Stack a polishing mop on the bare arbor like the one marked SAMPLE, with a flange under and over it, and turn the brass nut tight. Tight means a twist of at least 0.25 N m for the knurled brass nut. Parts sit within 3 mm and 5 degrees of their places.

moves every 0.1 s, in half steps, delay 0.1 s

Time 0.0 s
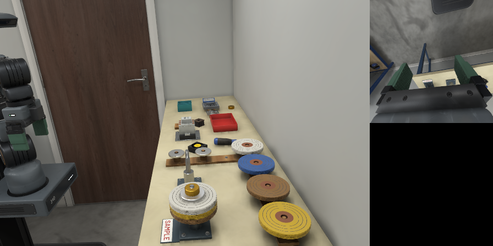C521 R385575431500600500504500600094e328535493

hold
B503500503
B512500510
B525500521
B537501532
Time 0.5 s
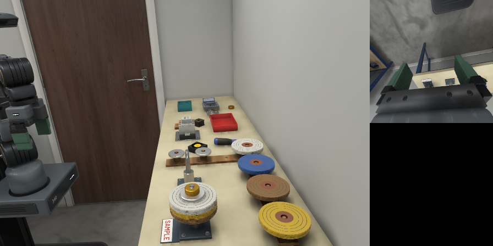C521 R388575433500600500502500600094e330535493

B547502541
R502500502 B555502547
B562503550
B566503554
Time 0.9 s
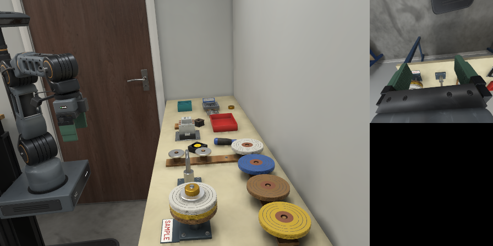C521 R417575444500600500490500599094e349535496

R502500500 B567504556
B566503554
B563503551
B557503545
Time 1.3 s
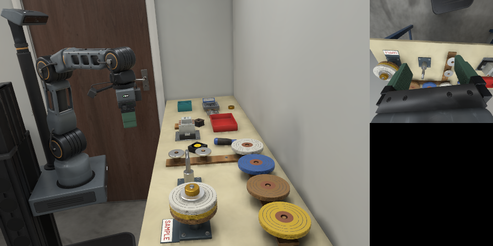C521 R453575463500600500474500597094e377535504

B548502540
B538501530
B527501521
B515501513
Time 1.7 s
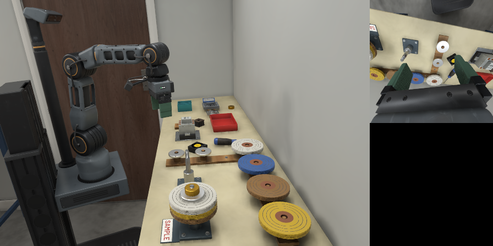C521 R475575480500600500463500593094e397535513

hold
R497500497
R498500498
hold
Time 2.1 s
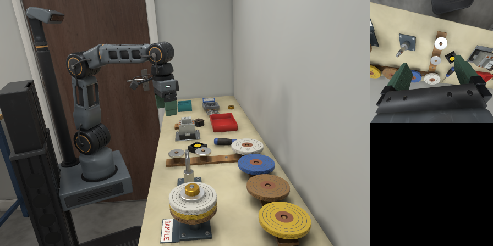C521 R478575482500600500462500593094e401535515

hold
hold
R502502500502504502488 B500500500
R504506501503510505500
R508510502505516507500
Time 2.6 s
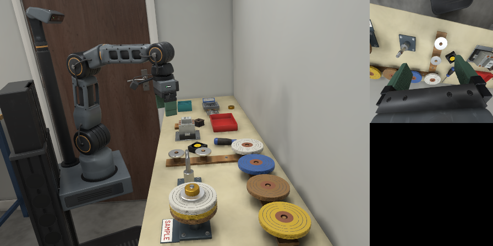C521 R478576482499600500464499593094e401535515

R509514504508524510500
R511516505509530514500
R512518503509532516500
R511520505508532518500
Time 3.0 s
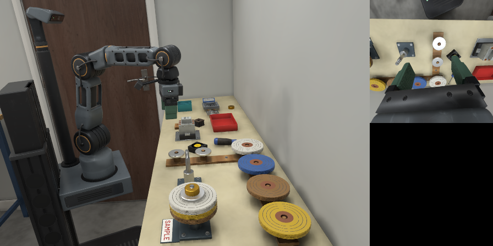C521 R480579483491599507482492598082e406536513

R513520505506532518500
R518522504506532518500
R524528503508534518500
R532534503509534516500
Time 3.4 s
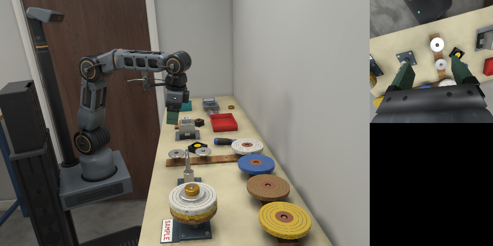C521 R483583484481597515507486599082e414538509

R538540502509534514500
R540544503509534514500
R541546501509534516500
R541548501508532518500
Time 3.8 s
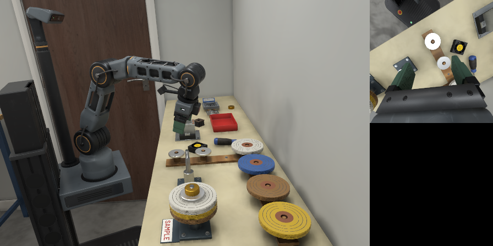C521 R491592484475593527533482593082e425542504

R540548503508532518500
R536548504506532518500
R532546505507532516500
R530540504507534516500
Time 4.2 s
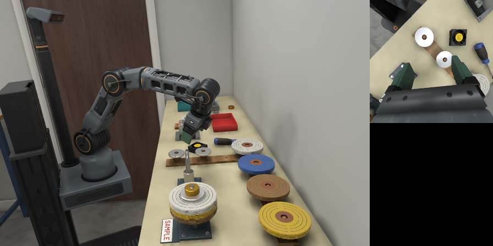C521 R499602485470587538556484581082e436550499

R526534504509534516500
R521528505509534516500
R521524505507534514500
R521520505507534516500
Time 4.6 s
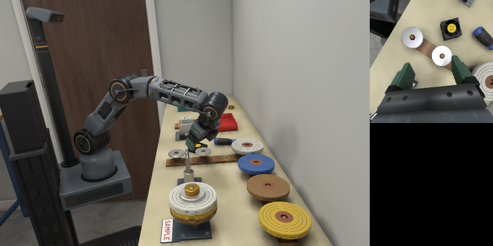C521 R505609486471581551576487563082e442556495

R520520504509532516500
R518522504509532516500
R518520504509532516500
R513522507507526516500
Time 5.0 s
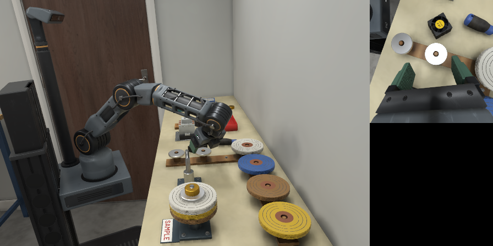C521 R509613486476575561590494543082e446561492

R508522510506518511500
R503520513505512507500
R500514510
R499506506
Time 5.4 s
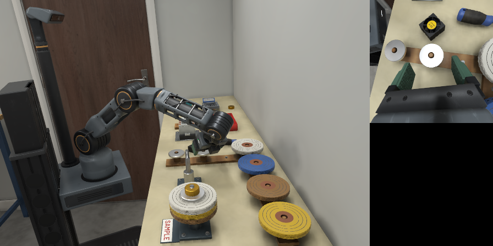C521 R510617488478570567595500531082e447564491

hold
hold
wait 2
R499504504
R498510510
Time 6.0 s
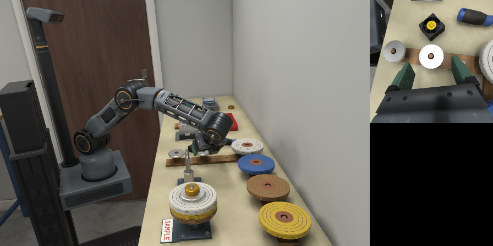C521 R510618489478571567595500531082e447563491

R494516517
R491520523500500502500
R490524527
R493524525
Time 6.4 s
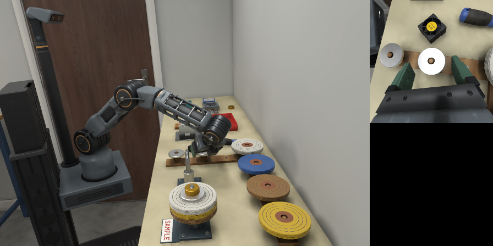C521 R509621493477570567595501531082e447562493

R493520521
R494516517500500500493
R495512511
R499508506
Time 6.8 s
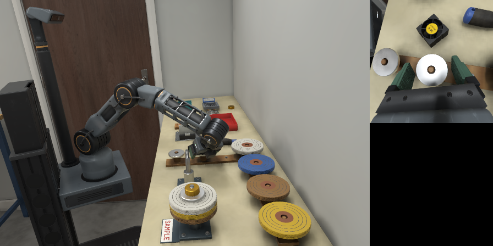C521 R508625497477570567595501531082e446561494

R499502504
R500500502500500500496
hold
R500500500500500500493
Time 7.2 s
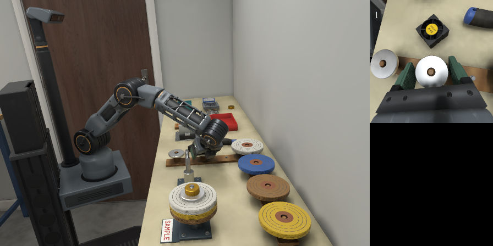C521 R507626498477570567595501531071e446560495

hold
R500500500500500500493
hold
hold
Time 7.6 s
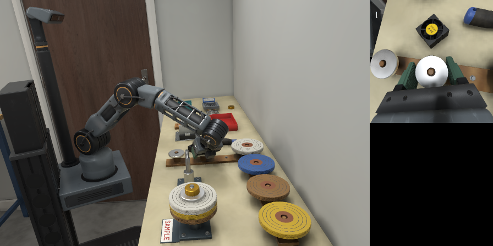C521 R507626498477570567595501531062e446560495

hold
R500500500500500500493
R500500500500500500504
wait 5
R500492500
R500482498
R501464494500502500500
R501450488500504500500
R498436473500510500500
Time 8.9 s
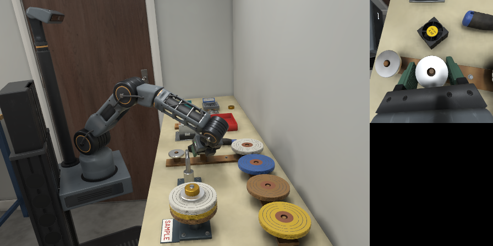C521 R508622497478570567595501531062e445560495

R495430456500516500500
R491428439500520500500
R488434424500526500500
R482442414500530500500
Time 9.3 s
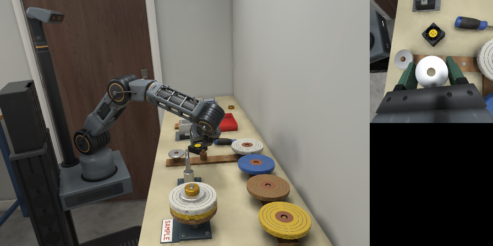C521 R506608489485571569598501521062e441556493

R475452409500532500500
R467464407500532500500
R465478408500532500500
R466494421500528500500
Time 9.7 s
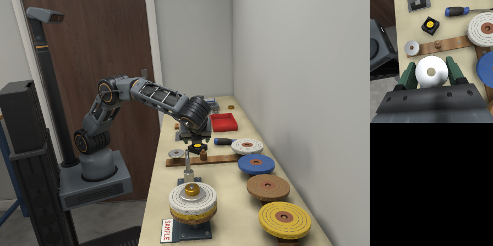C521 R501598470501571571600501498062e434555486

R469508436500524500500
R478512458500516500500
R486512479500508500500
R495508493
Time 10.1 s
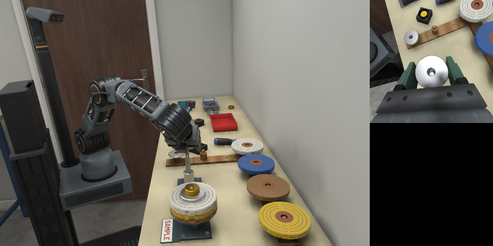C521 R495598456514570570598501480062e429554481

hold
hold
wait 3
R502502500
R502506500
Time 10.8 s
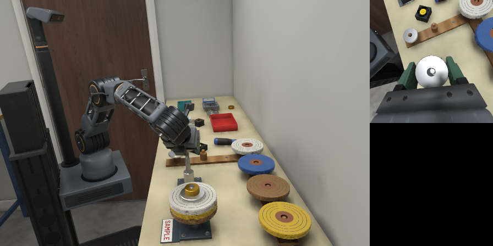C521 R494599455514570569598501479062e429554480

R502510502
R500516502
R500522502
R500528500
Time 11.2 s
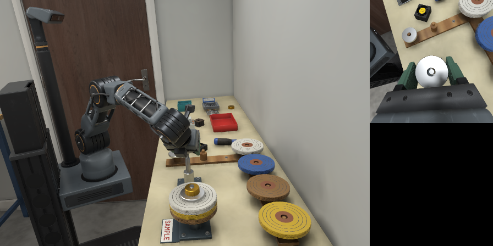C521 R495601455514570570598500479062e429555480

R500532500
R500536500
R500540500
R500546500
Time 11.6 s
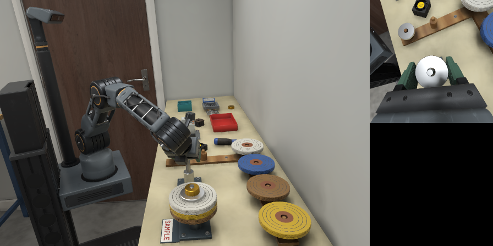C521 R495608455514570570598501479062e430556480

R498548500
R498542500
R500534500
R500524500
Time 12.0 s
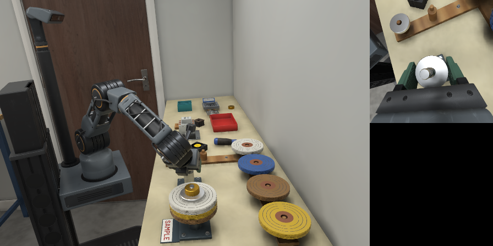C521 R495618455514570570598501479062e431557478

R500514502500500502514
hold
hold
R500500500
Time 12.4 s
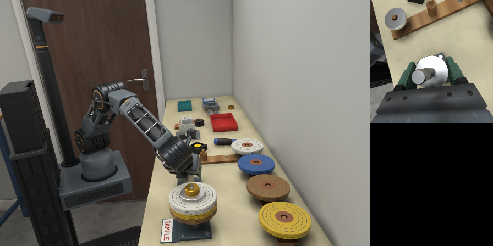C521 R495621455514571570598501479062e432558478

hold
hold
hold
hold
R499494496
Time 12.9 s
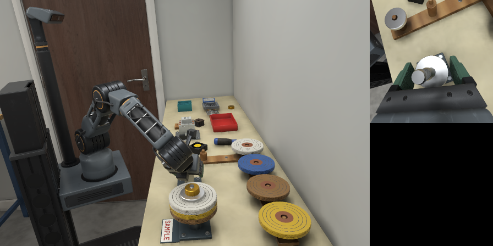C521 R495621455514571569598501479076e432558477

R498488489
R496478479498500498500
R496468471
R495460466495502493500
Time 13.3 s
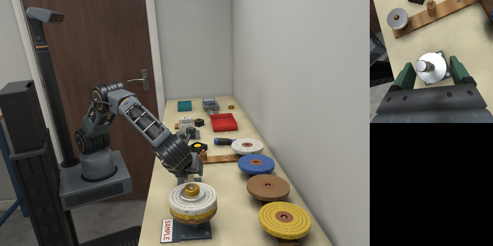C521 R494618452514571569598500479076e432559477

R497454465491504486517
R501446467484506478500
R505442468479508473500
R504440470478508471500
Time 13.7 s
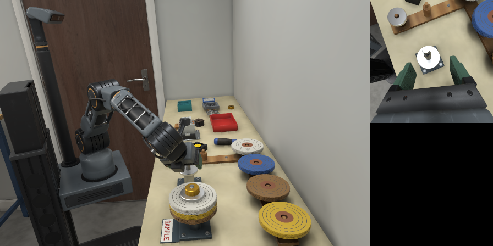C521 R494607445525574562596487477078e428557477

R504440470476508470500
R506442473474508470500
R513448476473506472500
R531466482476506470500
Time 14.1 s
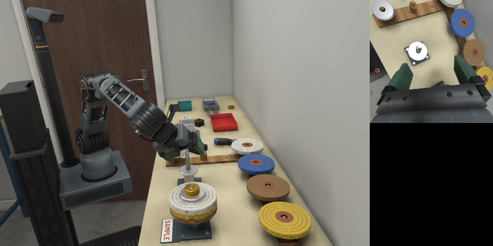C521 R495595439545576547589462476093e422550481

R552486487476506470500
R571508495478506471500
R584522500478506471500
R586530500476508470500
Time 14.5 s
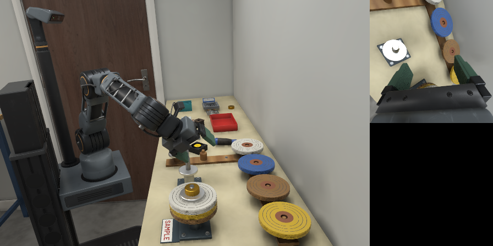C521 R507593437562571532578440481093e421548484

R582530499476508470500
R572530491478506469500
R563534481478506469500
R553540473478508469500
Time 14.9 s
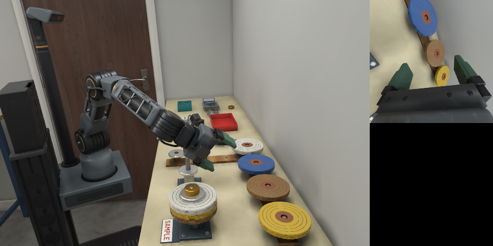C521 R524599436578559518561422490093e425550485

R546544469477510473500
R537548469480510479500
R532548474484508488500
R524538485491506494500
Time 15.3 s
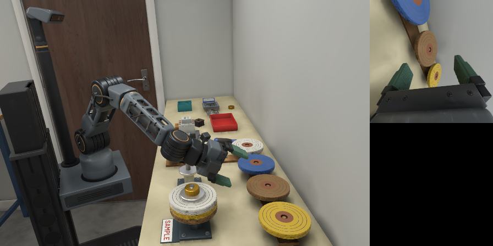C521 R533608430589546505546411499093e431555482

R516524493
R507510497498502498500
hold
hold
